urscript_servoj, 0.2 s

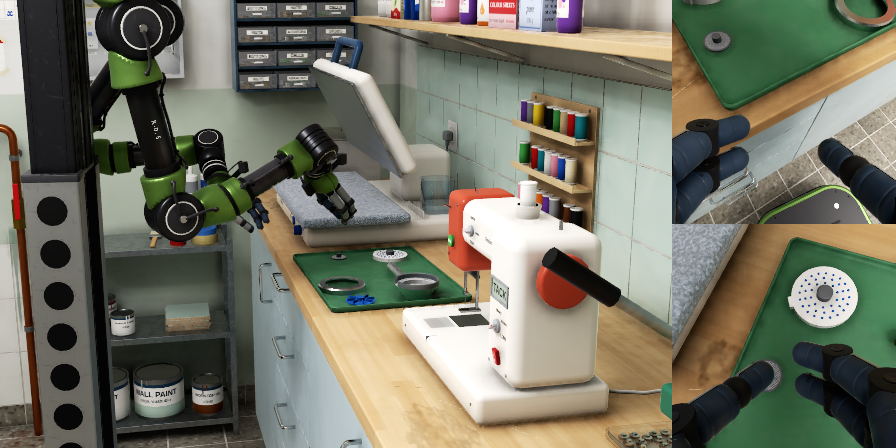R joints -25 4 111 45 -89 77, 500 75 119, 47 33 -82, 57 -82 0, 12, tips 0 -15 145, 12 14 147, -12 14 147. L joints 4 -45 139 56 -84 41, 295 94 98, 63 -33 -71, -46 -89 0, 44, tips 0 31 146, 12 -30 147, -12 -30 147. Torso joints 719. Base. Camera 347 -2097 621, 6 97 -23, 100 -7 -1
servoj([-0.4315, 0.0719, 1.9402, 0.7923, -1.5498, 1.3450]) # right
rq_move(231) # right
set_thumb([0.000, -0.015, 0.145]) # right
set_index([0.012, 0.014, 0.147]) # right
set_middle([-0.012, 0.014, 0.147]) # right
servoj([0.0630, -0.7834, 2.4275, 0.9859, -1.4748, 0.7198]) # left
rq_move(166) # left
set_thumb([0.000, 0.031, 0.146]) # left
set_index([0.012, -0.030, 0.147]) # left
set_middle([-0.012, -0.030, 0.147]) # left
set_torso([0.719])
set_base([0.000, 0.000, 0.0000])

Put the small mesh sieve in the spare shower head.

servoj([-0.4364, 0.0713, 1.9312, 0.7916, -1.5259, 1.3835]) # right
rq_move(230) # right
set_thumb([0.000, -0.015, 0.146]) # right
servoj([0.0649, -0.7833, 2.4274, 0.9863, -1.4762, 0.7189]) # left
set_thumb([0.000, 0.031, 0.145]) # left
